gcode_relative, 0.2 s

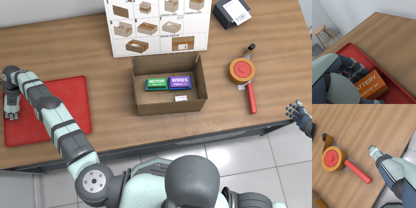R 438 -332 222, 31 88 -36, 43 -47 -77, 24, tips 46 87 62, 22 120 82, 4 126 89, -15 121 82. L 292 708 23, -2 36 -93, 98 21 6, 49, tips 13 -9 104, 18 -70 105, 3 -70 106, -11 -70 102. Base. Camera 110 62 1222, 25 4 -97, 18 -98 1

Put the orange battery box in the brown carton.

T1 G91 G1 X0.0 Y0.0 Z0.0 A0.0 B0.0 C0.0 S23.7
T2 G91 G1 X0.0 Y0.0 Z0.0 A0.0 B0.0 C0.0 S41.3
T2 M100 (thumb) 0.0 -5.2 0.0
T2 M100 (index) 0.0 5.2 0.0
T2 M100 (middle) 0.0 5.6 0.0
T2 M100 (ring) 0.0 5.2 0.0
